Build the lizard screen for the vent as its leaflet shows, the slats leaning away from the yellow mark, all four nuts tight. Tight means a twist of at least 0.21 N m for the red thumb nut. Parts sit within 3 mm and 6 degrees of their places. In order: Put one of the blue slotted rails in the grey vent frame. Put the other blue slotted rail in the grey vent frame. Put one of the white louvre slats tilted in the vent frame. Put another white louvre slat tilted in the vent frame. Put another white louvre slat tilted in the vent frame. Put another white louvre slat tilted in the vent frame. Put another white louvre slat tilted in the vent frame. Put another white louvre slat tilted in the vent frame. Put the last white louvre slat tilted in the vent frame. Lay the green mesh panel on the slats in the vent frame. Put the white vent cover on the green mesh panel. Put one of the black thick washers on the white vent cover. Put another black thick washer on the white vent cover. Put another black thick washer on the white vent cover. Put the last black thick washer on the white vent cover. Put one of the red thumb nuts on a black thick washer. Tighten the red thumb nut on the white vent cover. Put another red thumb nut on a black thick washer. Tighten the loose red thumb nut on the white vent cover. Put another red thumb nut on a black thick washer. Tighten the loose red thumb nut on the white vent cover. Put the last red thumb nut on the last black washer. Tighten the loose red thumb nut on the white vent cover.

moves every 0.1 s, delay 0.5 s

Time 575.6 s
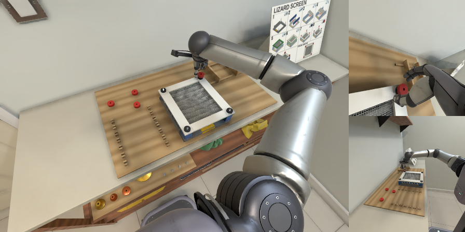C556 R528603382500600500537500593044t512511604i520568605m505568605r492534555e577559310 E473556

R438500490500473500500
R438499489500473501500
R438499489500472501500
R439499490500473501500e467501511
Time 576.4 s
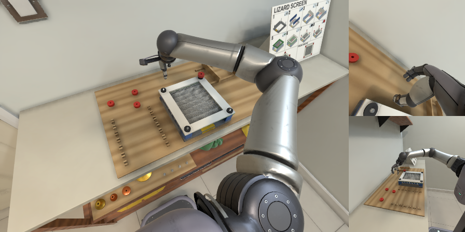C556 R488601376501600500477501597044t512511604i520568605m505568605r492534555e560555318 E473556

R466525493500485501500
R477530496500490500500
R487529497500494500500
R492524498
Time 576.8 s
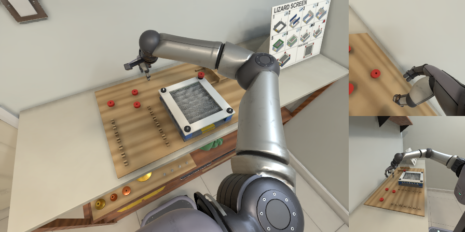C556 R471601373501600500452500588044t512511604i520568605m505568605r492534555e551556321 E473556

R496515498
hold
hold
hold
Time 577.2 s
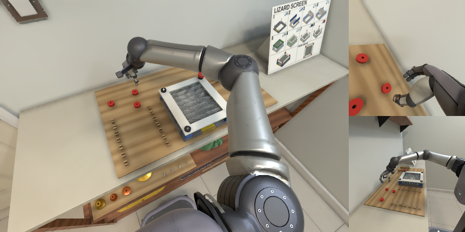C556 R459607371500600500436500577044t512511604i520568605m505568605r492534555e543559322 E473556

hold
R500508499e502507500
R501517499
R501524499
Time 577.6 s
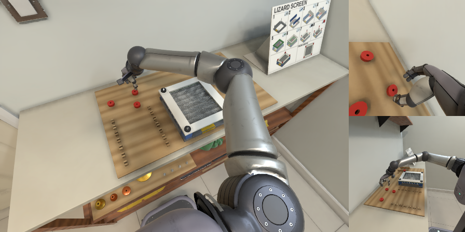C556 R457614371500600500434500575044t512511604i520568605m505568605r492534555e541561323 E473556

R501525500
R501521499
R500515499501499500500
R500509498
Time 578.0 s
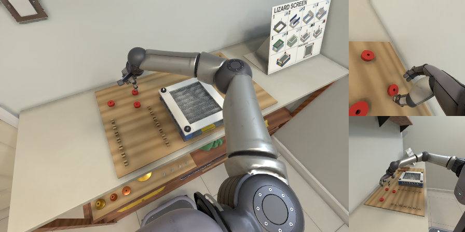C556 R457616371500600500434500575044t512511604i520568605m505568605r492534555e541563323 E473556

hold
hold
hold
hold
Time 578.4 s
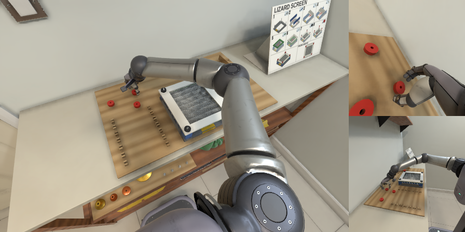C556 R457622371500600500434500575044t512511604i520568605m505568605r492534555e541565323 E473556

Rt500505500i500495500m500495500
hold
Rt500505500i500495500m500495500
Rt500504500i500496500m500495500
Rt500504500i500496500m500495500
Rt500504500i500496500m500494500
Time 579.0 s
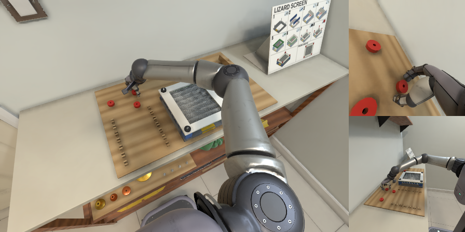C556 R457624371500600500433500575044t512511604i520568605m505568605r492534555e541566323 E473556

Rt500504500i500496500m500494500
Rt500504500i500496500m500494500
Rt500499500i500496500m500499499
Rt500499500i500496500m500500499
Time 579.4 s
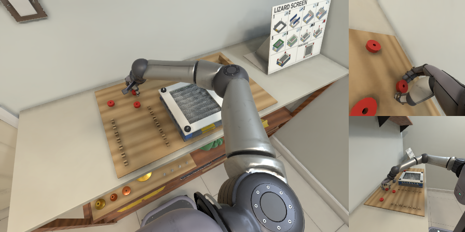C556 R457624371500600500433500575033t513516604i520562605m505562605r492534555e541566323 E473556

Rt500504499i500499500m500497499
Rt501511498i500499500m500494499r500500499
Rt501514497i499498499m500493498r500500497
Rt501512498i499496499
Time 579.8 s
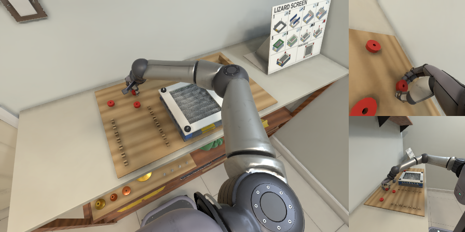C556 R457624371500600500433500575025t513519605i520557605m505556606r492534555e541566323 E473556

R499498499
R499496499i500495499r500500498
R499493499m500493498r500500498
R500489499t500512497r500500498
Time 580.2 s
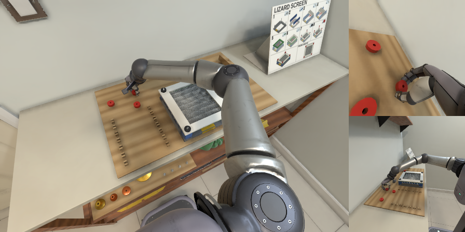C556 R457624371500600500433500575023t513519605i520556605m505555605r492534555e541566323 E473556

R501481499r500500498
R502471498500498500500m499493497r500500498e506491499
R504462497500496500500t501513497i499495498r500501498e508489499
R505455497500495500500i499494498m499492497
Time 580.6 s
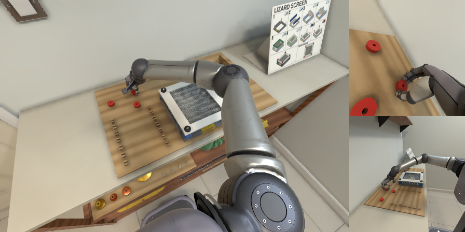C556 R457624371500600500433500575022t513521605i520556605m505555605r492534552e541566323 E473556

R510454496500491500500
R516455494500485500500r500501499
R525464490500477500500
R535476488500469500500
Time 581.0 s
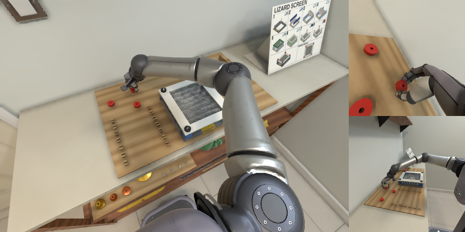C556 R458618371500600500433500574022t513521605i520556605m505555606r492534549e542563323 E473556

R541487486500463500500e539511492
R544494485500460500500t501515496m500492497e536515492
R545498485500459500500r499501500e531516492
R545499485500459500500e526513492
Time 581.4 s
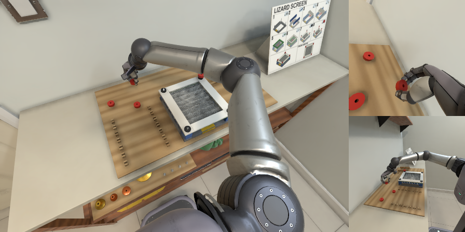C556 R461604370500600500425500566022t513521605i520556605m505554605r492535548e548559322 E473556

R543502486499461500500e520512493
R538507487499465500500
R530510490499472500500
R520511492500481500500
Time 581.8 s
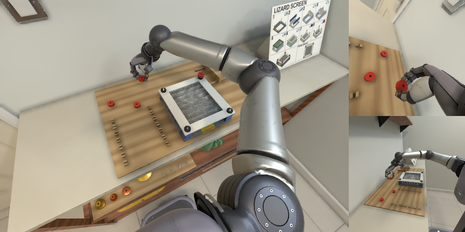C556 R472600367500600500407500538022t513521605i520556605m505554605r492536547e557561320 E473556

R511509495500489500500
hold
hold
hold
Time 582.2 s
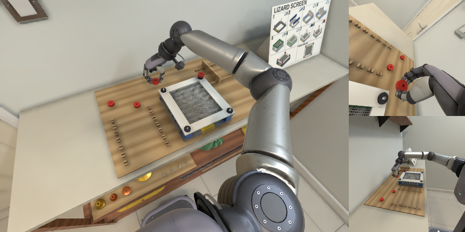C556 R486600363500600500400500496021t513521605i520556605m505554605r491537547e564565318 E473556

hold
R500499499
hold
hold
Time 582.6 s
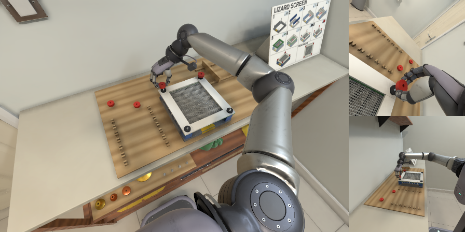C556 R491603361499600500402499479021t513521605i520556605m505554605r491537547e566566317 E473556

hold
hold
R500499499
hold
hold
R500502500
R501505500
R501507500
R501507500
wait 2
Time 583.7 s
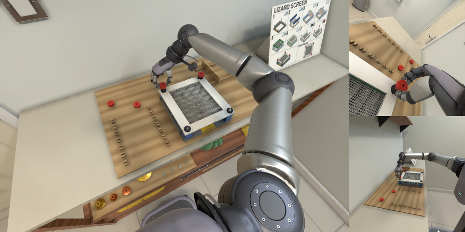C556 R492604361500600500402500479021t513521605i520556605m505554605r491537547e566567317 E473556

hold
hold
hold
hold
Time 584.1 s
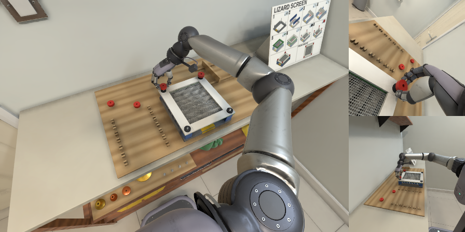C556 R492605361500600500402500479021t513521605i520556605m505554605r491537547e566567317 E473556

R500499499500523499500
R500499499500545499500t500514496i499493498m500491496e528496485
R501499499500562500500
R501499499501567501500
R501499499501569501500
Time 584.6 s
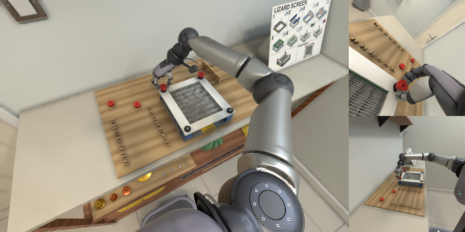C556 R492606361500600500402500479021t513521605i520556605m505554606r491537547e567567317 E473556

R501498498501569501500e505492496
R500498499502556502500
R500498499502536502500t502513497
hold
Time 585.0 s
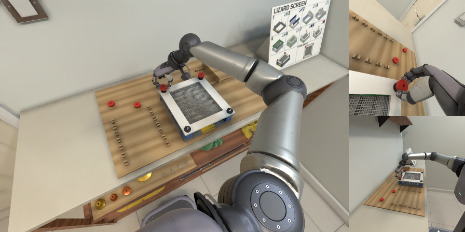C556 R492607362502600500406502533021t512522604i520556605m505555605r491537547e574566313 E473556

hold
hold
hold
Rt502513497
